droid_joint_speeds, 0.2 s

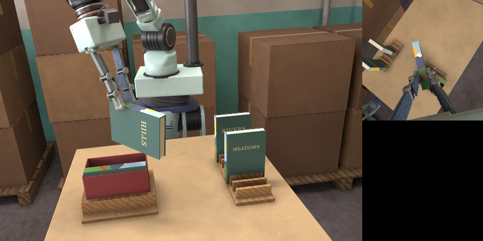R joints 26 36 22 70 4 68 -65, 646 -53 286, 17 27 -95, 82 -57 -1, 21. Torso joints 438. Base. Camera 1363 83 516, -93 -1 -38, 1 100 -6

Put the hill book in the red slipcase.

[0.31, 0.50, 0.27, -0.72, -0.10, 0.74, -1.47, 1.00, 0.000, 0.000, 0.000, 0.00]
